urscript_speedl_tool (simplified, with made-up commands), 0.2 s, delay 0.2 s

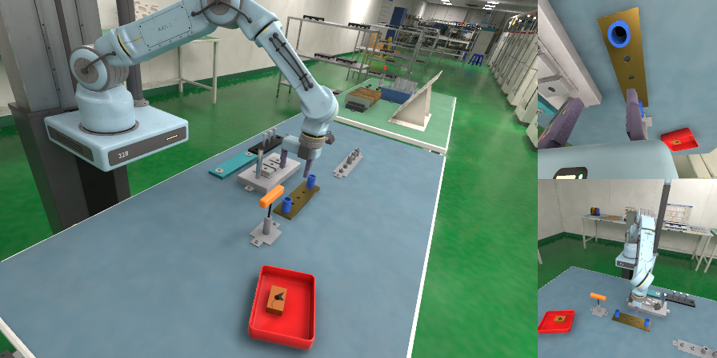R 154 402 718, -1 100 -2, 85 0 -52, 66. Base. Camera 486, 7 52 85, 99 -13 0

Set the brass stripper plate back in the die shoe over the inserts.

speedl(in_tool([-0.009, 0.017, 0.055, 0.00, 0.00, 0.00]), a=5)
rq_move(22)
set_base([0.000, 0.000, 0.00])
